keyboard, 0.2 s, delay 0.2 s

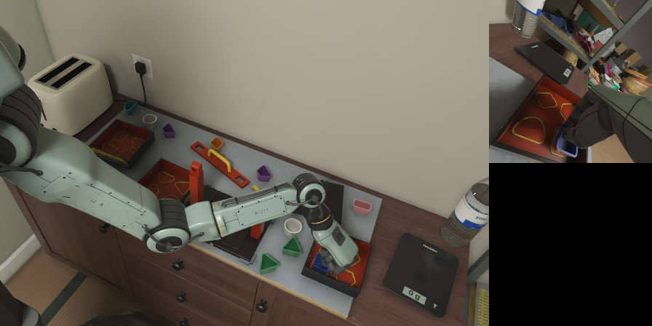R 300 945 534, -6 100 -2, 81 4 -58, 0, tips 20 46 149, 23 66 151, 8 54 76, -13 52 68. Base. Camera 1798, 5 72 69, 100 -7 0

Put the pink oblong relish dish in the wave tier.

> z9 thumb -1 -4 0 index -1 4 0 middle 0 -1 8 ring 0 -3 7
